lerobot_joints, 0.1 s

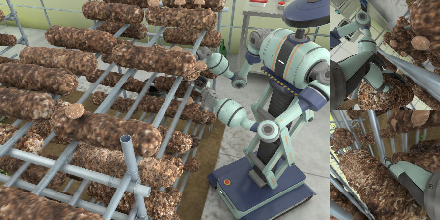R joints 2 13 34 133 26 -68 151, 508 -466 1142, 96 2 29, 28 -37 -89, 0, tips 56 103 75, 23 108 123, 1 99 124, -13 94 121. L joints 57 3 -73 83 -60 36 7, 456 -291 1094, 35 -93 8, 88 36 32, 51, tips 16 -14 124, 21 -80 125, 4 -80 125, -13 -80 121. Torso joints 493. Camera 1103 816 2036, -28 -69 -67, -90 43 -6
{"right_j1.pos": 1.5, "right_j2.pos": 13.1, "right_j3.pos": 33.8, "right_j4.pos": 133.2, "right_j5.pos": 25.8, "right_j6.pos": -67.9, "right_j7.pos": 151.3, "right_grip.pos": 0, "right_thumb_x.pos": 55.6, "right_thumb_y.pos": 103.2, "right_thumb_z.pos": 75.3, "right_index_x.pos": 23.3, "right_index_y.pos": 108.1, "right_index_z.pos": 123.4, "right_middle_x.pos": 1.4, "right_middle_y.pos": 98.8, "right_middle_z.pos": 124.3, "right_ring_x.pos": -13.0, "right_ring_y.pos": 94.1, "right_ring_z.pos": 121.3, "left_j1.pos": 57.1, "left_j2.pos": 3.2, "left_j3.pos": -72.8, "left_j4.pos": 82.7, "left_j5.pos": -60.0, "left_j6.pos": 36.2, "left_j7.pos": 6.8, "left_grip.pos": 53, "left_thumb_x.pos": 16.0, "left_thumb_y.pos": -13.7, "left_thumb_z.pos": 124.3, "left_index_x.pos": 21.0, "left_index_y.pos": -80.0, "left_index_z.pos": 125.1, "left_middle_x.pos": 4.2, "left_middle_y.pos": -79.8, "left_middle_z.pos": 125.4, "left_ring_x.pos": -12.5, "left_ring_y.pos": -80.1, "left_ring_z.pos": 121.1, "t1.pos": 492.7}

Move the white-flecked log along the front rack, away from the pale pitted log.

{"right_j1.pos": -2.2, "right_j2.pos": 15.0, "right_j3.pos": 39.3, "right_j4.pos": 134.4, "right_j5.pos": 32.0, "right_j6.pos": -67.5, "right_j7.pos": 149.9, "right_grip.pos": 0, "right_thumb_x.pos": 55.6, "right_thumb_y.pos": 103.2, "right_thumb_z.pos": 75.2, "right_index_x.pos": 23.4, "right_index_y.pos": 98.9, "right_index_z.pos": 126.7, "right_middle_x.pos": 8.5, "right_middle_y.pos": 98.8, "right_middle_z.pos": 125.8, "right_ring_x.pos": -12.8, "right_ring_y.pos": 94.6, "right_ring_z.pos": 121.2, "left_j1.pos": 57.7, "left_j2.pos": 1.0, "left_j3.pos": -75.9, "left_j4.pos": 84.3, "left_j5.pos": -62.5, "left_j6.pos": 31.9, "left_j7.pos": 9.9, "left_grip.pos": 51, "left_thumb_x.pos": 11.7, "left_thumb_y.pos": -15.9, "left_thumb_z.pos": 124.0, "left_index_x.pos": 21.0, "left_index_y.pos": -79.6, "left_index_z.pos": 125.1, "left_middle_x.pos": 4.2, "left_middle_y.pos": -80.0, "left_middle_z.pos": 125.5, "left_ring_x.pos": -12.6, "left_ring_y.pos": -77.3, "left_ring_z.pos": 120.9, "t1.pos": 492.5}
